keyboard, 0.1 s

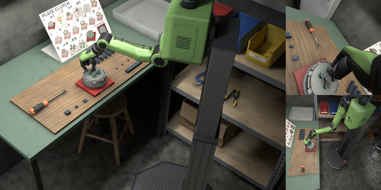R -233 1346 1605, 8 99 9, -99 6 16, 5, tips 15 32 124, 16 60 125, 6 44 71, -10 41 62. Base. Camera 2317, 3 69 73, 100 -4 0

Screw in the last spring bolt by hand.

> x5 thumb -1 -2 0 index -1 1 0
